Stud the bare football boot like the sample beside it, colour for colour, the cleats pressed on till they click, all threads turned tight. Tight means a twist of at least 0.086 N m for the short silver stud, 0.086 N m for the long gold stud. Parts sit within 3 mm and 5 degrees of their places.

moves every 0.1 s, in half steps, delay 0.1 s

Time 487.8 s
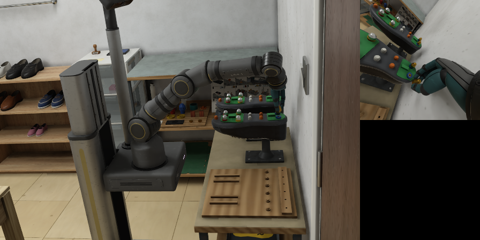C523 R572643602500600499545501589011t512526604i520548605m505550605e493614605

R504530531
R501522510
R502512501
R501502498501500498500
hold
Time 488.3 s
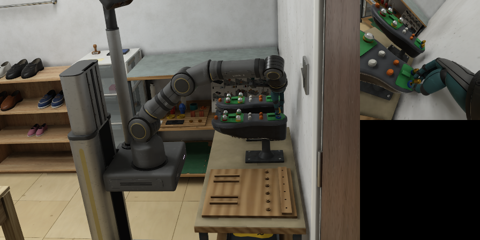C523 R573648608500600500541500591011t512526604i520548605m505550605e492613608

hold
R498500499
hold
hold
hold
R498504499
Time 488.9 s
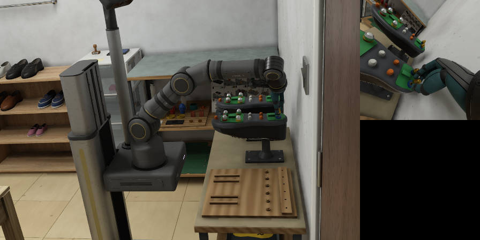C523 R573648608500600500541500591011t512526604i520548605m505550605e492612608

R498508499
R497510498
R498510499
R498508499
R502506501
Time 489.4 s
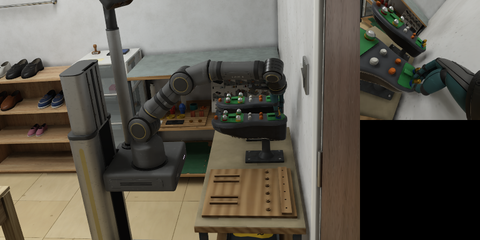C523 R572650608500600500541500591011t512526604i520548605m505550605e491611608

R503504502
R503504502
R502504501
R501504498
R499504497
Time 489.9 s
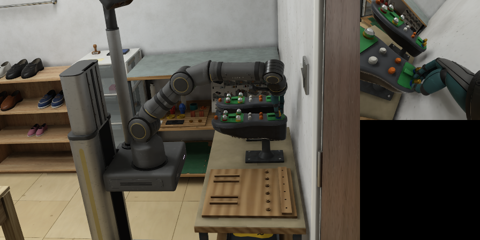C523 R573651608500600500541500591011t512526604i520548605m505550605e492612608

R499502497500502500500
R499502497500508500500
R499502497500522500500
R499502497500558500500
R501502498499594502500
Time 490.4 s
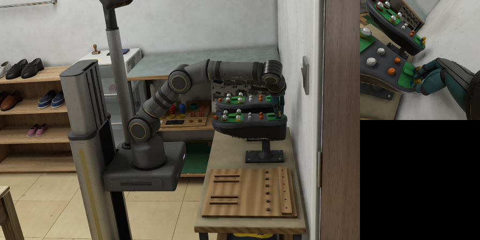C523 R573651608500600500548500587011t512526604i520548605m505551605e490610608

R501502498499620502500
R499502497500628500500
R499500497498628499500
R499500497498624499500
R499500497498622499500i498494498
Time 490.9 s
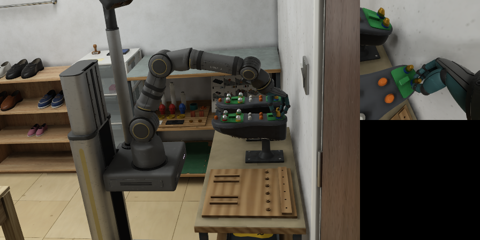C523 R573651608499600500600501505011t512527604i520549605m505551605e472597621

R499498497499620497500e495498552
R499498497498622499500
R499498497498626499500
R499496497497630501500
R499494497497630501500
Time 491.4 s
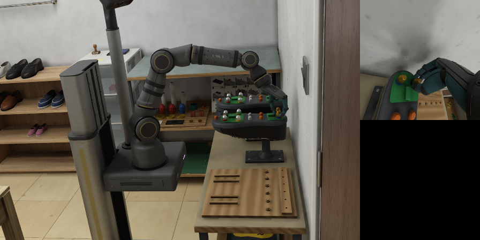C523 R573651608500600501562501422011t512527604i520550605m505551605e477599633

R498494499497600501500
R498494499497556501500
hold
hold
hold
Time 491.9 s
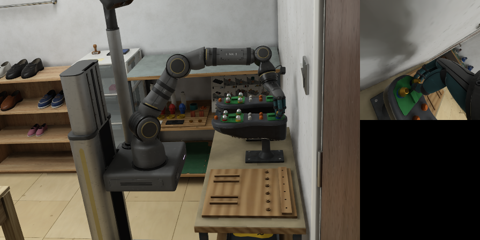C523 R573651608500600500522500402011t512526604i520549605m505551605e487606638

hold
hold
R497494501
R497492501
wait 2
Rt500504499m501497499
hold
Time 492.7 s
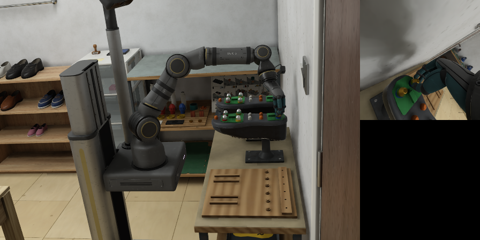C523 R573650608500600500522500402009t512528604i520549605m506550605e487606638

hold
R500496500t500506499
R500492500
R500490500
R500490500500492500500m499496498
R498494499500454500500t501506498i499493498m499495498
R498498499500410500500
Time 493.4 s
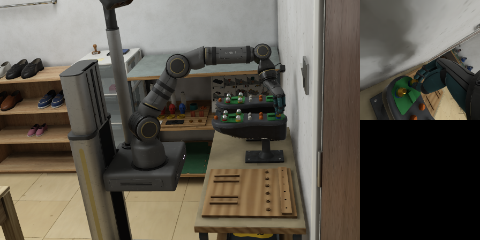C523 R573649608499600500525500403006t512529604i519547605m505549605e485605637

R497498501501378498500
R497500501503368499500t500506498
R497500501500368500500
R498500499500370500500t499505499
R498500499500370500500e498500444
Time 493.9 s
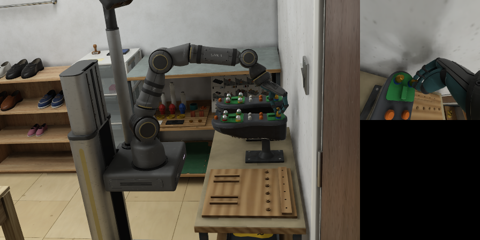C523 R573648608499600500592501462004t513530603i519546605m505549605e471596626

R498500499501368498500m500495498
R498500499501366498500
R501500498504364498500
R501500498503364499500
R501500498503370499500
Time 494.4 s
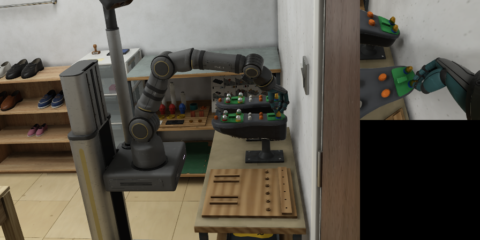C523 R573648608499600499581501559004t512530604i519544604m505548605e482603613

R499500497503406499500t500507498
Ri500497499m500497499
R499502497
R499502497500496500500
hold
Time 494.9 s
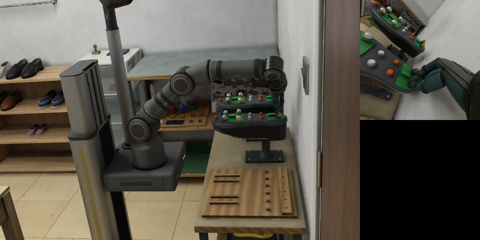C523 R573648608500600500541500591003t513530604i520544604m505547605e492612607

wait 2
Rt499504499i500498500m500498500
Rt500501500i500499500m500499500
Rt500499500i500501500m500501500
Rt500498500i500502500m500502500
Rt500497500i500503500m500503500
Rt500497500i500503500m500504500
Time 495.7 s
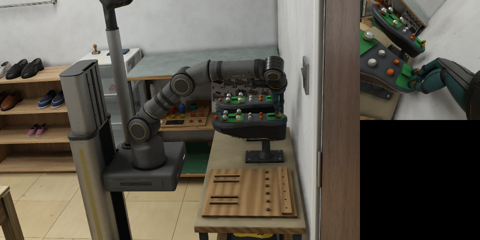C523 R573648608500600500541500591007t513528604i520545605m505549605e492612607

Rt500494500i501510500m500506500
Rt500496500i500512500m500506500
Ri500509500
Ri499504500
hold
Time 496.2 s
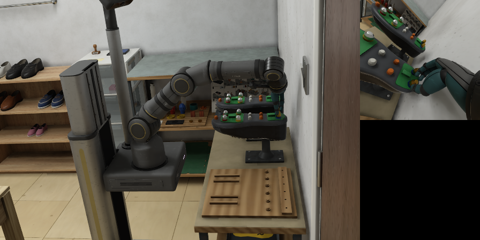C523 R573648608500600500541500591021t513523604i520557605m505556605e492612607

Ri500499501
R500500500
R501504498
R499508497
R499510497
R498508499
R500508500
Rt500505500i500494500m500496500
